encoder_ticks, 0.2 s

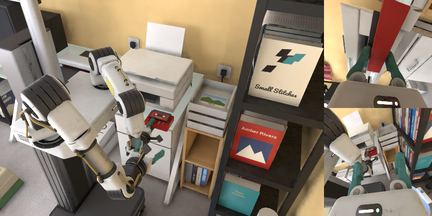R joints 34 41 19 117 -118 -77 -148, 402 -90 1008, -1 98 -20, 100 -1 -8, 72. L joints -37 92 -2 102 126 -80 -80, 250 246 776, -1 100 0, -1 0 -100, 29. Torso joints 680. Camera 677 -626 1694, -30 70 -64, 92 40 1
2435,2512,2267,3379,705,1172,361,72,1629,3089,2022,3214,3483,1138,1134,29,680

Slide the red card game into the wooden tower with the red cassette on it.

2435,2512,2267,3379,705,1172,361,72,1629,3086,2023,3218,3482,1143,1137,0,680
